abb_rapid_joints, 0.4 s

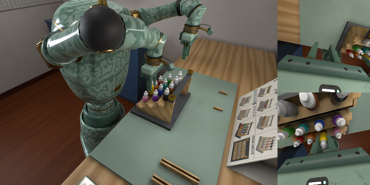R joints 131 14 -110 120 131 -79 119, 373 -20 926, 0 0 -100, 0 -100 0, 24. L joints 120 58 -92 122 144 -118 105, 429 246 987, 0 0 -100, 1 -100 0, 36. Torso joints 228. Base. Camera 621 -536 1347, -40 67 -63, 85 53 2
T_ROB_R: MoveAbsJ [130.8,13.6,-110.1,119.8,130.9,-78.6,119.5], vmax, fine, tool0;
T_ROB_R: g_MoveTo 24.1;
T_ROB_L: MoveAbsJ [120.1,58.4,-92.0,122.5,144.1,-117.7,104.7], vmax, fine, tool0;
T_ROB_L: g_MoveTo 36.1;
Set_torso [228.0];
Set_base [0.0,0.0,0.0];

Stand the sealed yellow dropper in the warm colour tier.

T_ROB_R: MoveAbsJ [128.6,12.9,-111.7,119.8,127.2,-76.9,120.1], vmax, fine, tool0;
T_ROB_R: g_MoveTo 18.5;
Set_base [0.2,0.0,0.0];
